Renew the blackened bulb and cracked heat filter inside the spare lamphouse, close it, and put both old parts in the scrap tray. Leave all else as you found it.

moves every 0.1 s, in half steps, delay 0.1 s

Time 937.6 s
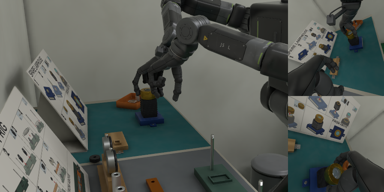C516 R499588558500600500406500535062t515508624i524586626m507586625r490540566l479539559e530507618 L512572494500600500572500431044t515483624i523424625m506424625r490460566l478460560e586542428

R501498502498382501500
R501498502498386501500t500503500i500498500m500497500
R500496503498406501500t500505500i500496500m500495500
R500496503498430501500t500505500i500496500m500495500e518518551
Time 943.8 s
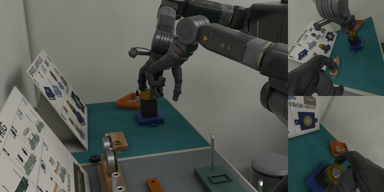C516 R499588558500600500452500588062t515508624i524585625m507585625r490541566l479540559e528512607 L512572494500600500572500431044t515483624i523424625m506424625r490460566l478460560e586542428

R501496502500380500500
R502498503500380500500
R502498503498382501500
R502498503498382501500e530502602
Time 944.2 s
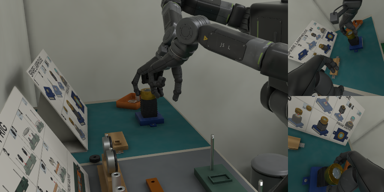C516 R499588558501600500403500525062t515508624i524585625m507585625r490541566l479540559e531507623 L512572494500600500572500431044t515483624i523424625m506424625r490460566l478460560e586542428

R502498503498386501500t500504500i500497500m500497500
R501496502498406501500t500506500i500495500m500495500
R498496501497430500500i500495500
R498498501497462500500t500505500i500495500m500495500e508510521
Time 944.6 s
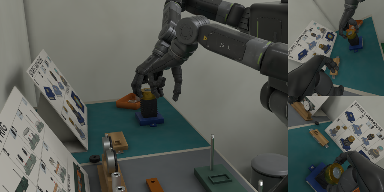C516 R500588558500600501412500452056t515511624i524582625m507583625r490541566l479540559e537508640 L512572494500600500572500431044t515483624i523424625m506424625r490460566l478460560e586542428

Rt500504500i500495500m500501500
R501498502500498500500t500499500i500495500m500501500
R501498502500504500500t500512499i499495500m500494499r500500499
R501498502500522500500t501525495i499489498m499487497r500500497l500500498e493516498
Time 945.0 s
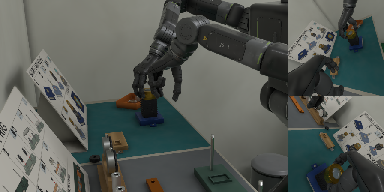C516 R499588558500600500422500438052t515513624i524579625m507582625r490541566l479540559e538508643 L512572494500600500572500431044t515483624i523424625m506424625r490460566l478460560e586542428

R503498500500546500500t502536491i498484497m499483496
R501500502500578500500t503534491r500500497l501500497
R500498500500602500500t503534491i498481496m500481495r500500497
R500498500500616500500l501501498e468494405
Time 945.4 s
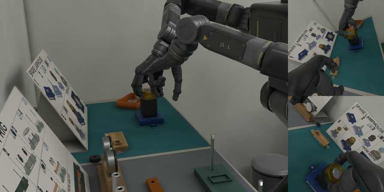C516 R499588558500600500407500462048t515516624i524578625m506579625r490540563l479540557e535511640 L512572494500600500572500431044t515483624i523424625m506424625r490460566l478460560e586542428

R501500502500620500500m500482495r500500497l500500498
R501500502500620500500
R501500502502620499500t504535490r500501497l500500498e482504394
R502500503502620499500
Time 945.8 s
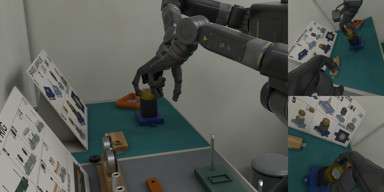C516 R499588558500600499408500540048t514515624i525577625m506579625r490540559l479540554e530511622 L512572494500600500572500431044t515483624i523424625m506424625r490460566l478460560e586542428

R502500503502620499500
R502500503500620500500r499501498l500501498
R503500500500620500500e495534439
R504500502500620500500e498526447
